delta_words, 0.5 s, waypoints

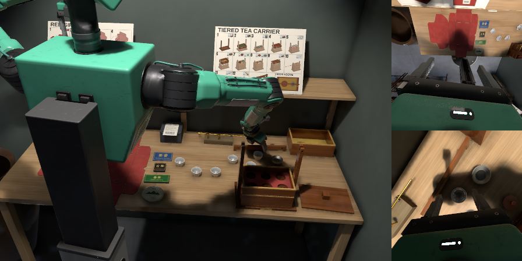R 334 1005 1397, 35 89 30, 66 0 -75, 74. L -456 410 1307, 0 100 0, 97 0 -22, 110. Base. Camera 1868, 1 55 84, 100 -1 0

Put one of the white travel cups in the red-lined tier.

R right 3 down 52 near 2 L right 1 tipaway 0 B500500500
